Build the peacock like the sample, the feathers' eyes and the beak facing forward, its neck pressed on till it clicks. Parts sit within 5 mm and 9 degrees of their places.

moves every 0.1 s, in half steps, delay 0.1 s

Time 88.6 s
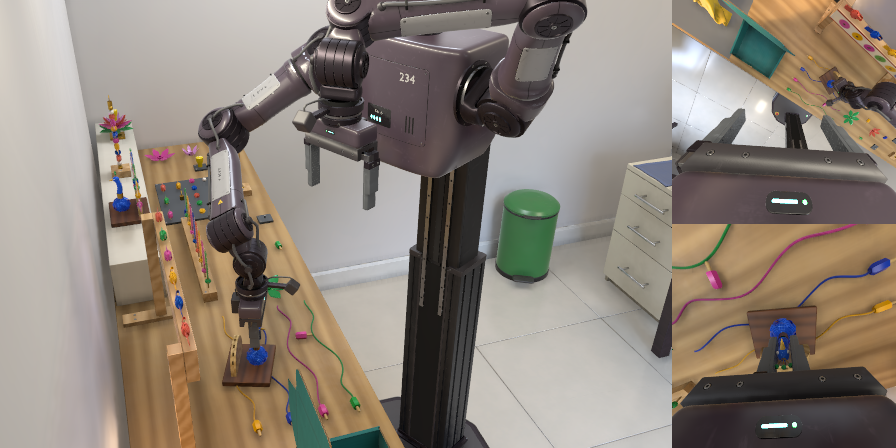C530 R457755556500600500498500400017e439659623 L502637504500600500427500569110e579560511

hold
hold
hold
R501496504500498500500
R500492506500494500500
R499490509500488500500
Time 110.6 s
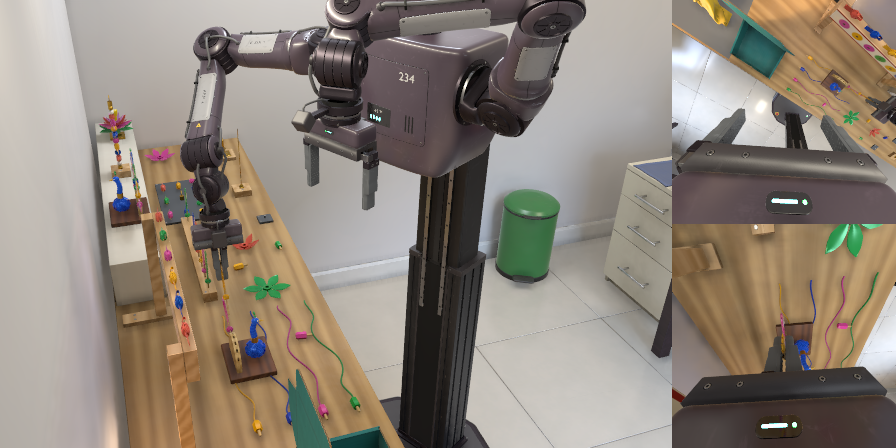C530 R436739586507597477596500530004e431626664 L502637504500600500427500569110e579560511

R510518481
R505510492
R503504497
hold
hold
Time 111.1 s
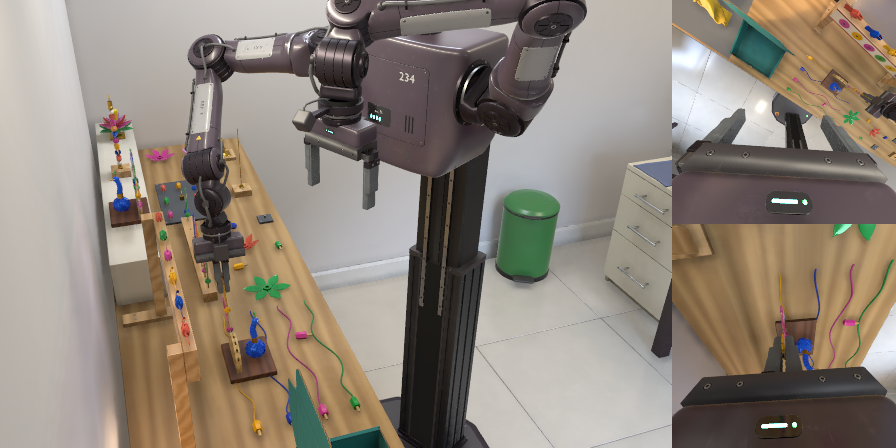C530 R437742584507597477596500530004e430628660 L502637504500600500427500569110e579560511

hold
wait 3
R504500500
R504502499
R505504496
R506506493
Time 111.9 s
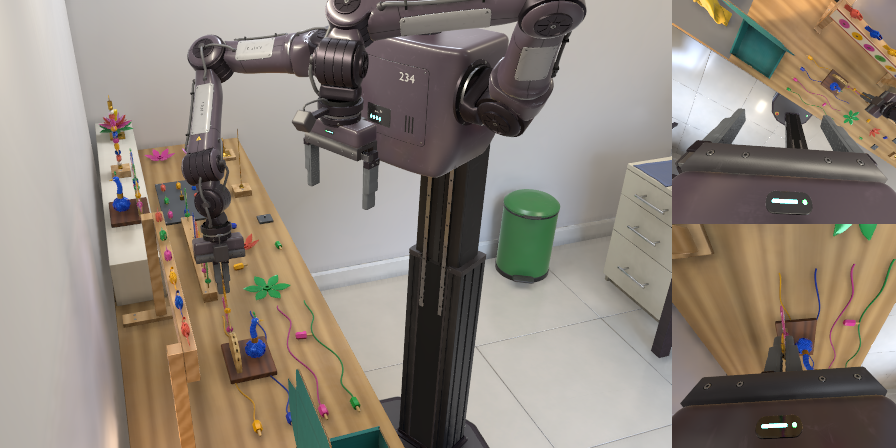C530 R437742584507597477596500530004e430628659 L502637504500600500427500569110e579560511

R505506492
R506506493
R504506494
R504506494
R506506493
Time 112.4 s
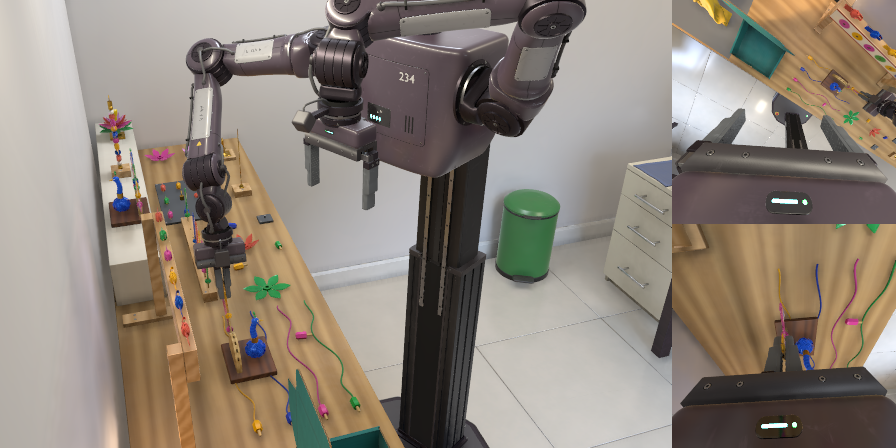C530 R438745582507597477596500530004e429630657 L502637504500600500427500569110e579560511

R506506493
R504506494
R503506492
R505506492
R504506494
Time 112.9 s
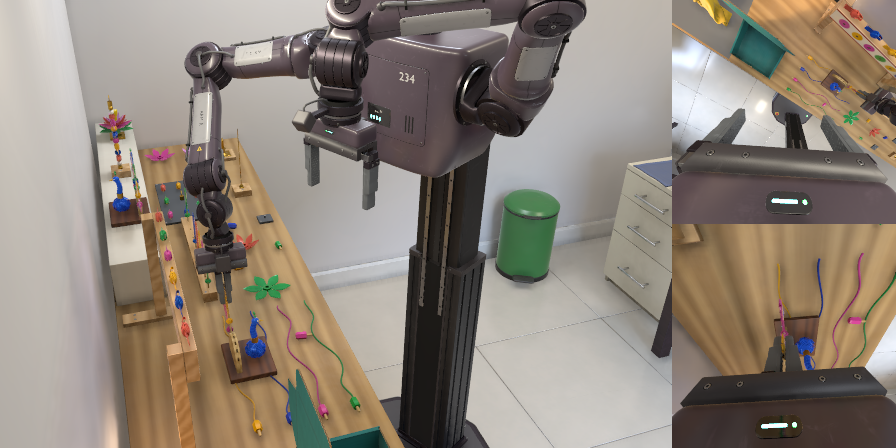C530 R438747580507597477595500530004e429631654 L502637504500600500427500569110e579560511

R504506494
R506506493
R504504494500500500500
hold
hold
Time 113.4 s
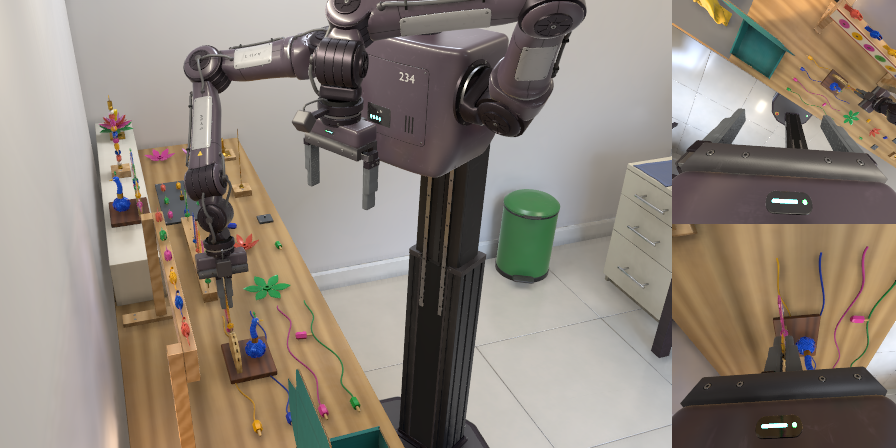C530 R439748578507597476596500530004e428632652 L502637504500600500427500569110e579560511

hold
R503500501500500500522
hold
hold
hold
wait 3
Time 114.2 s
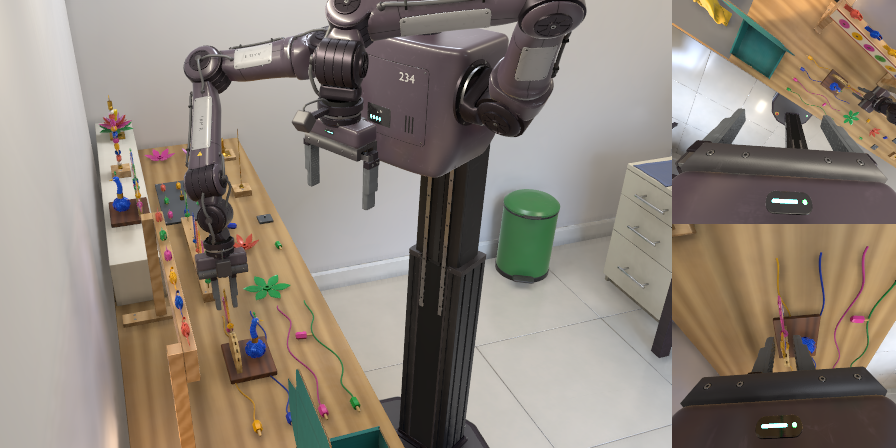C530 R439748578507597476596500530026e428632652 L502637504500600500427500569110e579560511

hold
R503490501
R501478504
R499460509
R499440515
R495426526500502500500
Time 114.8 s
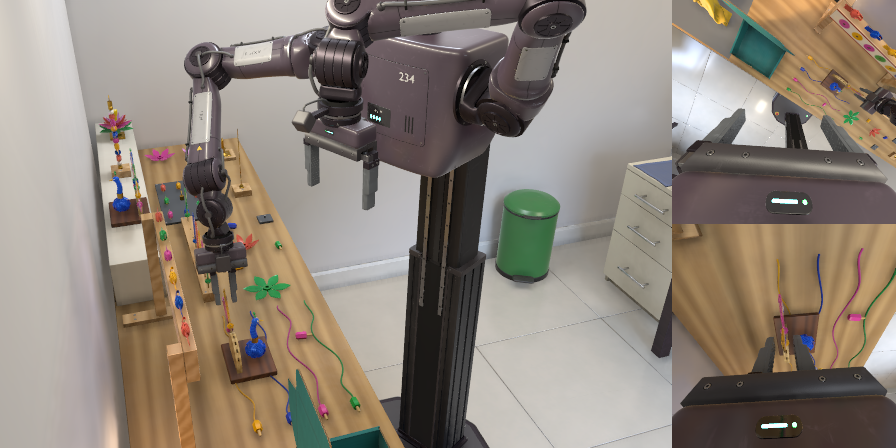C530 R438742580507597476596500530026e429628657 L502637504500600500427500569110e579560511

R491418538502506499500
R484424553503518497500
R478442572505536492500
R476460582508550488500
R474474583508558488500
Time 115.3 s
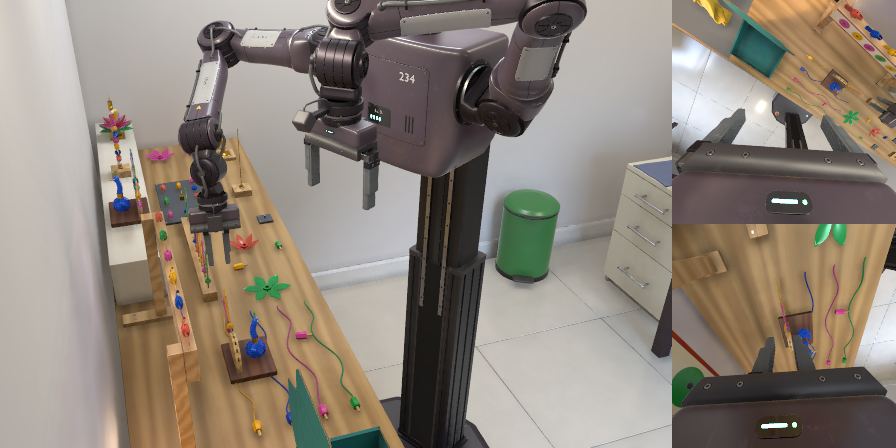C530 R433723594506597478599496510026e438621678 L502637504500600500427500569110e579560511

R475484580509560490500
R475490580509560490500
R474492578509560490500
R473496581509560490500
R474498583507560491500
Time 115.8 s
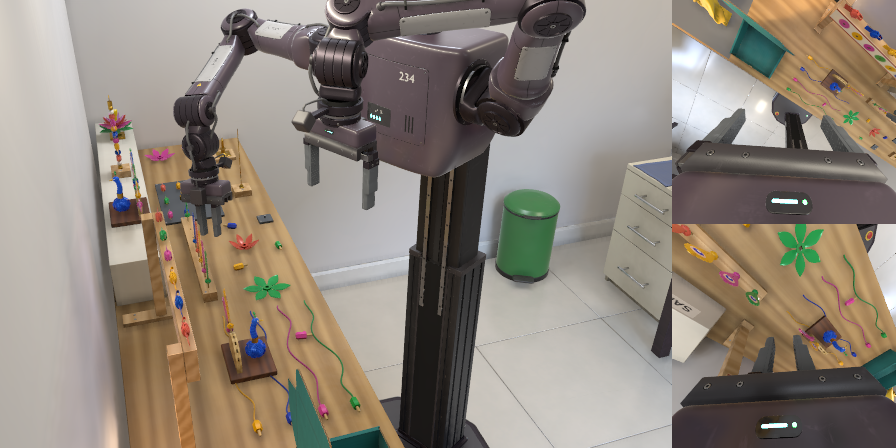C530 R426720616505598482588487453026e449619692 L502637504500600500427500569110e579560511

R476498582508562493500e538502533 Le494500500
R473500581508562493500
R474502578506560493500
R475504580506560493500
R473504581509560495500
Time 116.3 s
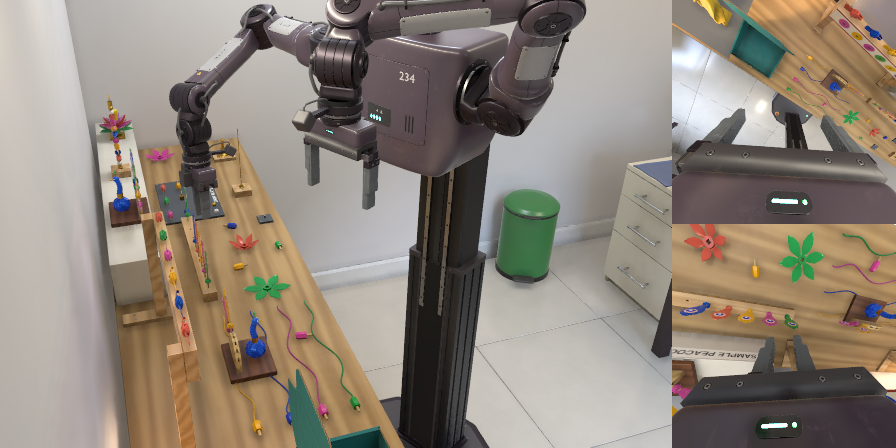C530 R418720639503599486545486412026e459618700 L502637504500600500427500569110e578560511

R473504581509560495500e518504513
R475504580507560495500e519508510
R475504580505562496500
R473506581506562498500
R476508582507562497500
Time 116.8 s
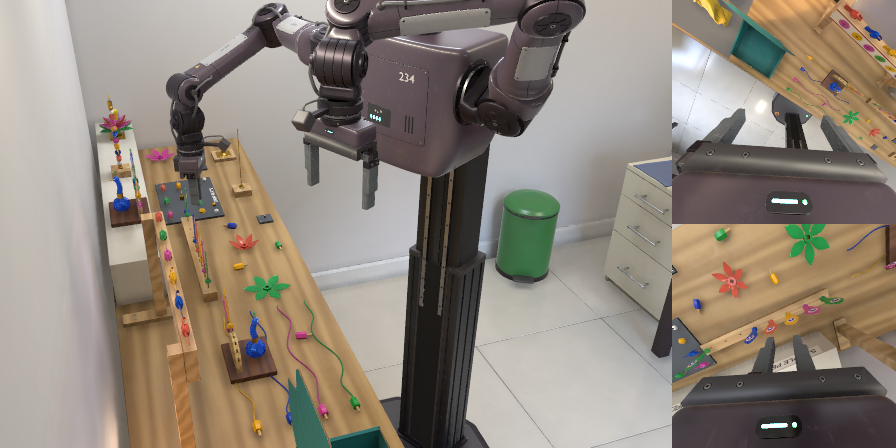C530 R409722664501600491482492402026e465619703 L502637504500600500427500569110e578560511

R475508580506560498500
R475510580506560498500e499508498
R473510581506562498500e494510496
R472510579504562500500e488510496
R474514578504562500500e486510492
